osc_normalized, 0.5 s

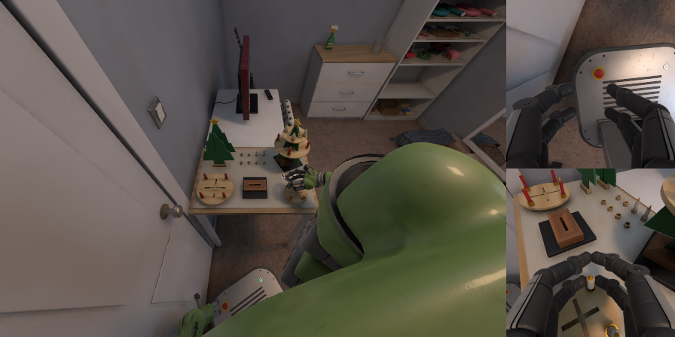R 401 -436 854, 67 45 -59, 56 -83 0, 0, tips 18 -5 146, 18 8 146, -18 12 147, -18 -12 147. L 154 173 480, 5 -8 -100, -11 -99 8, 39, tips 18 28 147, 18 -28 147, -18 -28 147, -18 28 147. Base. Head -31 53. Camera 94 -39 1574, 51 -31 -80, -52 -86 0

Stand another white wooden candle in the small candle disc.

[0.001, -0.001, -0.082, 0.000, 0.000, 0.000, 1.00, 0.000, 0.000, 0.000, 0.000, 0.000, 0.000, 0.000, 0.000, 0.000, 0.000, 0.000, 0.000, 0.000, 0.000, 0.000, 0.000, 0.000, 0.000, 0.37, 0.000, 0.000, 0.000, 0.000, 0.000, 0.000, 0.000, 0.000, 0.000, 0.000, 0.000, 0.000, 0.000, 0.000, 0.000, 0.000, 0.000]
